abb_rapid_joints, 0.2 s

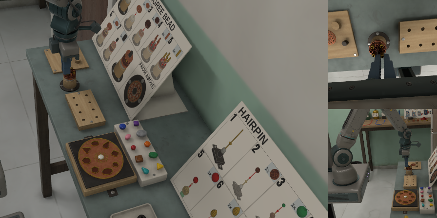R joints -26 28 6 121 -5 32 37, 427 216 79, 0 0 -100, -3 -100 0, 6. Torso joints 563. Base. Camera 105 -792 984, 41 59 -70, 88 -45 15
MoveAbsJ [-25.8,27.9,5.5,120.7,-4.8,31.7,36.5], vmax, fine, tool0;
g_MoveTo 5.9;
Set_torso [562.7];
Set_base [0.0,0.0,0.0];

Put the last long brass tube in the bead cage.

MoveAbsJ [-25.8,28.4,5.4,120.8,-4.8,31.0,36.5], vmax, fine, tool0;
g_MoveTo 6.3;
Set_base [0.1,0.0,0.0];
